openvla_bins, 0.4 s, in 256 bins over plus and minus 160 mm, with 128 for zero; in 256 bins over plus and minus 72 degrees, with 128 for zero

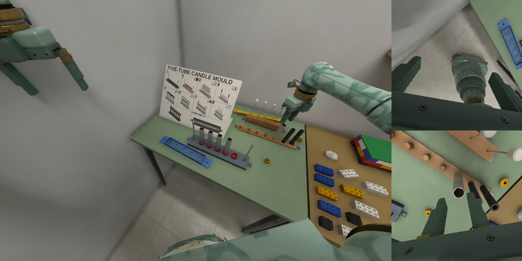R 432 -52 616, 1 68 73, 95 -23 20, 33. L -362 -113 342, -1 67 74, 98 -15 14, 110. Base. Camera 1379, 0 -67 -74

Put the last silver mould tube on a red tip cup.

129 130 130 128 128 128 76 128 128 128 128 128 128 255 128 128 128
